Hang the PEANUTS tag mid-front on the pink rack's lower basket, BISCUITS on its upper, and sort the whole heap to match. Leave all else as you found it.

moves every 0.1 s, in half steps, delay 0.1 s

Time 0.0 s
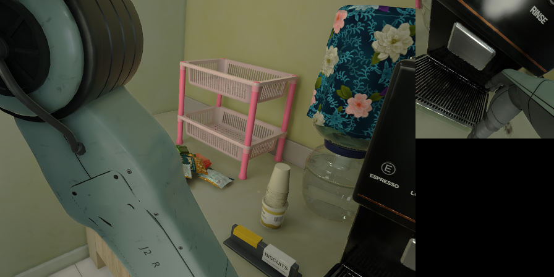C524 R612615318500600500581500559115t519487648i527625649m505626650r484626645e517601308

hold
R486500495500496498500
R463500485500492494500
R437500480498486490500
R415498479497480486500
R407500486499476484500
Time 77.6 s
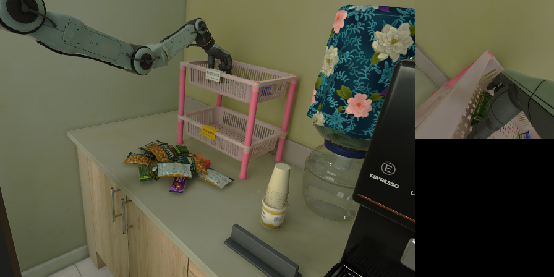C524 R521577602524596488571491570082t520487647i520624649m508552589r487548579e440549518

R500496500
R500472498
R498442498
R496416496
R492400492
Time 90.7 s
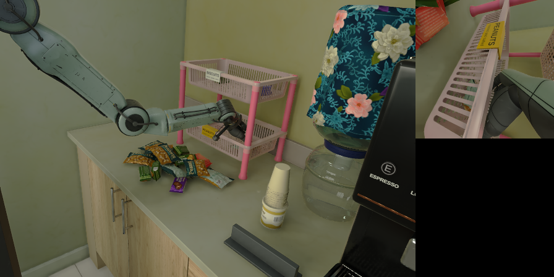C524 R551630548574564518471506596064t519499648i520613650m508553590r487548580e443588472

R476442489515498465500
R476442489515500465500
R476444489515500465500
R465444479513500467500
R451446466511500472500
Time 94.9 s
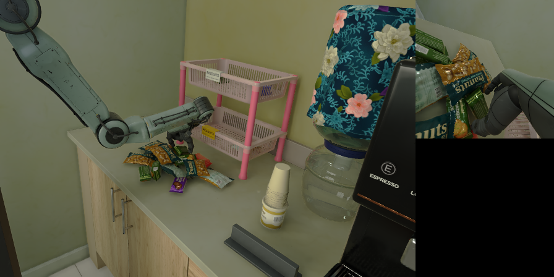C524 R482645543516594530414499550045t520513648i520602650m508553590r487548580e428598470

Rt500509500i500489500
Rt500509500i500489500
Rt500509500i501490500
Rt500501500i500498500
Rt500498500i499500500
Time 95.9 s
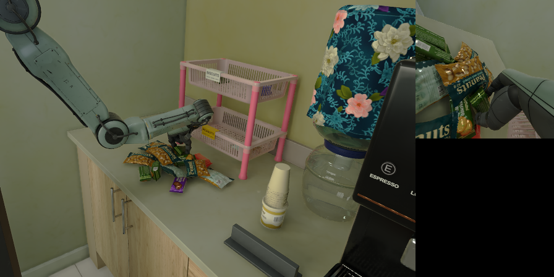C524 R482646543517594530414500550022t519528649i520584650m508553590r487548580e428598470

R500460500t501511498i502488498m500499496r500500496
R500440500
R500428500i501491498m500500496r500500496
R500436500t501509498i501491498m500500496r500500497
R500454500t500507499i500493499m500500496r500500497
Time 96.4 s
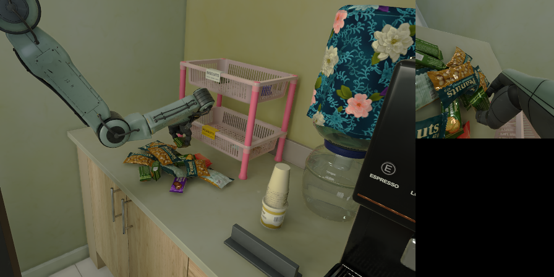C524 R482632543517594530414500550014t520532648i521578649m508552584r487548574e430597471

R500478500t500505499i500496499m500500496r500501497
R500494500t500504500i500497500m500500497r500501497
Rt500503500m500501498r500501498
Rt500502500i500498500m500501501r500501501
Rt500503499i500497499m500500503r500500503
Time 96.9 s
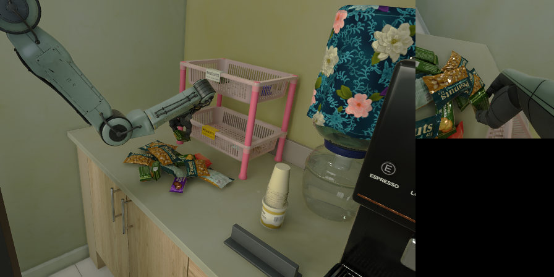C524 R482628543517594530414500550015t520532649i520579650m508553579r487550570e431596472

Rm500500504r500499504
Rm500500504r500499503
Rt500503500i500497500m500500503r500500503
Rt500502500m499500503r500500502
Rr500500502
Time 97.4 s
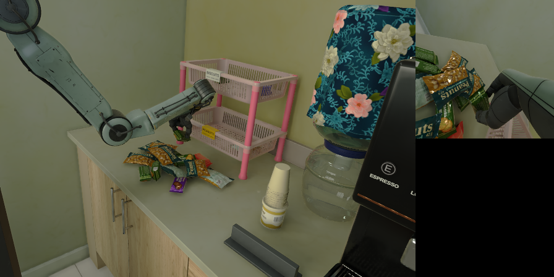C524 R482628543517594530414500550015t520532649i520579650m508552584r487549575e431596472

Rm500500502
hold
R500498500500502500500r500500501
R502486498502508502500m500500501
R506470494504516502500
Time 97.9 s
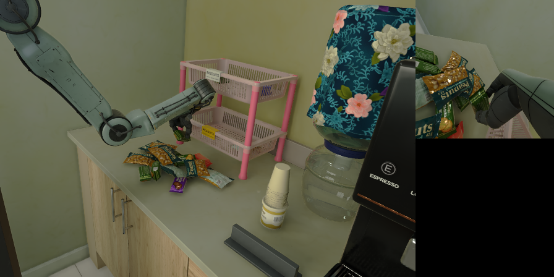C524 R482628543517594529414500551015t519531649i520579651m508552587r487549577e431597472

R508458490506526504500
R508450490508532504500
R510446490510534504500
R510444490512534504500
R510444490512534504500
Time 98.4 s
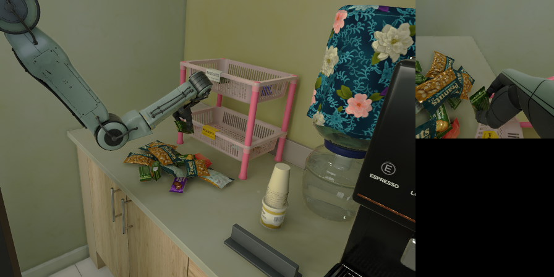C524 R484616541522593531429493570015t519531649i520579651m508552587r487549578e429599467

R510446490510534502500
R510446490510534500500
R510446490510534500500
R510446490510534500500
R510446490510534500500
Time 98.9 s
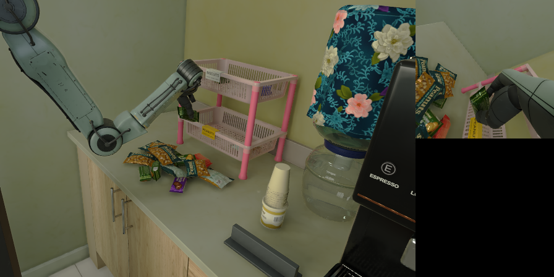C524 R487600538531590532456484589015t519531649i520579651m508552587r487549578e425602463

R508446490510534498500
R508446490510534496500
R508446492510534496500
R510444492508534496500
R510446492508534496500
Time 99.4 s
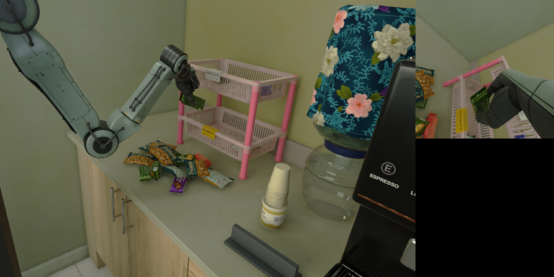C524 R491583535544586527491474596015t519531649i520579651m508552587r487549578e422603463

R510446492508536494500
R508446492508536494500
R508446492506534494500
R508446494504534494500
R510446494504536494500
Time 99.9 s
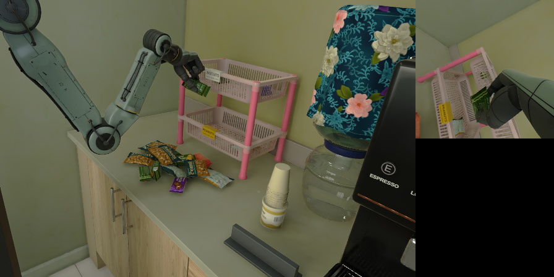C524 R493569532554582518519468593015t519531649i520579651m508552587r487549578e423602467

R512444496504536492500
R514446497502536492500
R520444503500536494500
R526446509498534494500
R541446522496534496500
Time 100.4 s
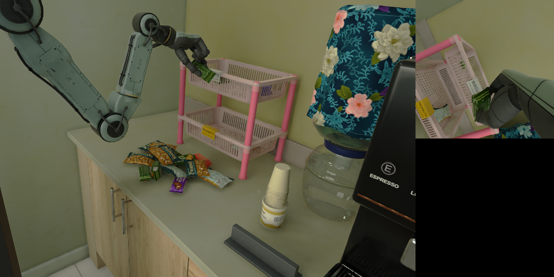C524 R498553530562579500547463580015t519531649i520579651m508552587r487549578e426596480

R555448536492534498500
R568460549488526502500
R576474561486516507500
R579486565486508511500
R577496563488502510500
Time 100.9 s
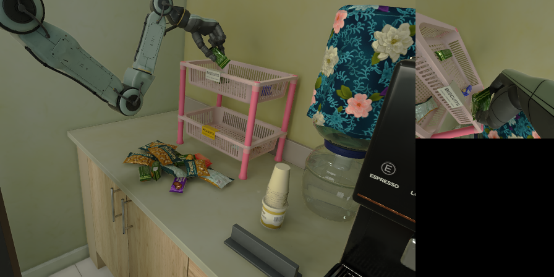C524 R513541540557579477568470567015t519531649i520579651m508552587r487549578e435578499

R570500559488498510500
R564500558490496510500
R562500556492496508500
R558504550492498508500
R554506546492498508500
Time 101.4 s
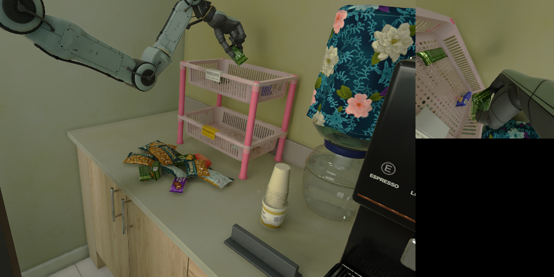C524 R532540556548581468571485569015t519531649i520579651m508552587r487549578e445559508

R550506544492498508500
R546516540494496506500
R541530536494496506500
R539538534494498506500
R533550531496498504500
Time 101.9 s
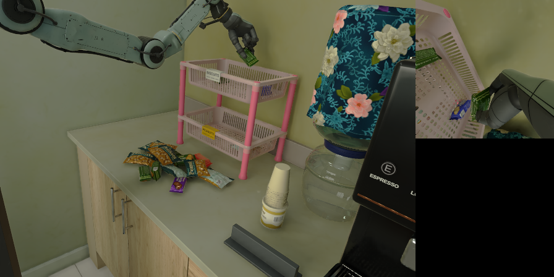C524 R545544567542582461572497570015t519531649i520579651m508552587r487549578e451540513

R525572521
R517586513500498502500
R508592508
R506586504
R504574502
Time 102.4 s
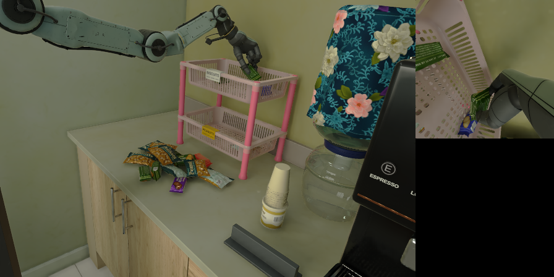C524 R551563573540582459572500570015t519531649i520579651m508552587r487549578e452537513

R502550502
R500524500
hold
hold
hold
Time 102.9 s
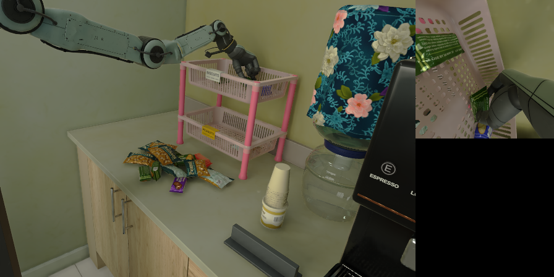C524 R551574573540582459571500570015t519531649i520579651m508552587r487549578e451542512

R502504500t500499500i500501500m500500501
R502506500t500483502i499517502r500499501
Rt501468502i499533501m500500502r500499502
R500496500t501464499i499537498
R498470498t500472496i500528495
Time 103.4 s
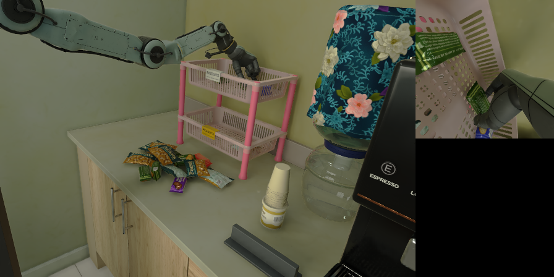C524 R552575573540582459571500570041t519515651i519597653m508552589r487548579e451542512

R496442496
R494414496
R492398492
R481400485502500498500
R471412475504500496500
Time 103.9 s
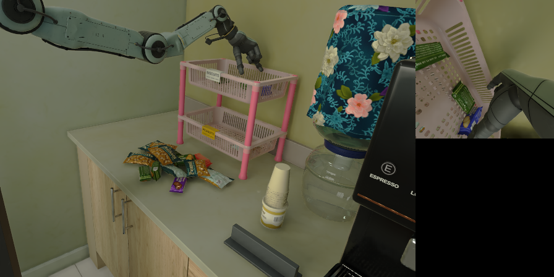C524 R550554572541582460571499570083t519487647i519625648m508552590r487548580e452537513

R465440469504500496500
R461466466506500494500
R458484462506502494500
R456488462506502494500
R450494458506502494500
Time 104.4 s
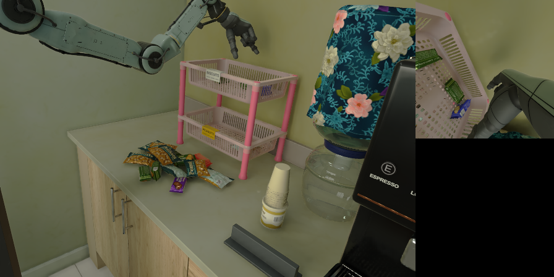C524 R541542564545582465571491570083t519487647i519625648m508552590r487548580e449548511

R444500452506502492500
R442502448508502492500
R438504446510500492500
R434504445510500490500
R430508441510502490500
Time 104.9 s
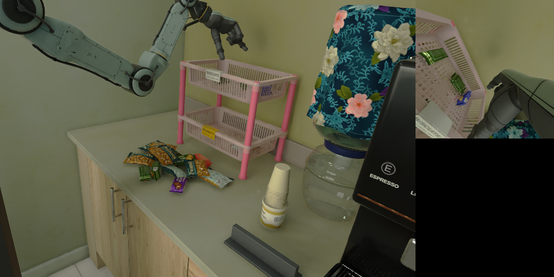C524 R526540551553580472569479569083t519487647i519625648m508552590r487548580e442567505

R423514437510502490500
R419524437510500492500
R418538439508498492500
R422556449506498496500
R428574461504496500500
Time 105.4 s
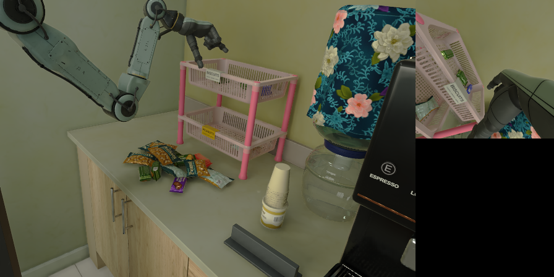C524 R505545534561577482565464567083t519487647i519625648m508552590r487548580e428587493

R437586474500496502500
R445594486498494506500
R454598494496494508500
R460602500494494508500
R462602503494492508500
